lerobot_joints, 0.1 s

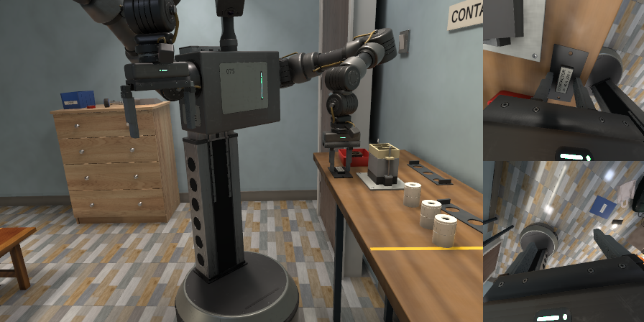R joints -23 136 20 106 -66 37 131, 448 -472 1064, 0 0 -100, 0 -100 0, 110. L joints 104 19 -115 119 -66 2 -35, 436 139 837, 0 0 -100, -68 -73 0, 40. Torso joints 659. Base. Camera 1037 -747 1160, -76 60 -27, 63 78 -5
{"right_j1.pos": -22.5, "right_j2.pos": 135.9, "right_j3.pos": 19.5, "right_j4.pos": 105.8, "right_j5.pos": -66.3, "right_j6.pos": 36.8, "right_j7.pos": 131.1, "right_grip.pos": 100, "left_j1.pos": 103.5, "left_j2.pos": 18.5, "left_j3.pos": -115.1, "left_j4.pos": 119.0, "left_j5.pos": -65.8, "left_j6.pos": 1.7, "left_j7.pos": -35.1, "left_grip.pos": 36, "t1.pos": 659.2, "forward.pos": 0.0, "left.pos": 0.0, "turn_left.pos": 0.0}

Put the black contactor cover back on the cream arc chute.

{"right_j1.pos": -22.5, "right_j2.pos": 135.9, "right_j3.pos": 19.5, "right_j4.pos": 105.8, "right_j5.pos": -66.3, "right_j6.pos": 36.8, "right_j7.pos": 131.1, "right_grip.pos": 100, "left_j1.pos": 103.5, "left_j2.pos": 18.5, "left_j3.pos": -115.2, "left_j4.pos": 119.1, "left_j5.pos": -65.8, "left_j6.pos": 1.6, "left_j7.pos": -35.5, "left_grip.pos": 0, "t1.pos": 659.2, "forward.pos": 0.0, "left.pos": 0.0, "turn_left.pos": 0.0}
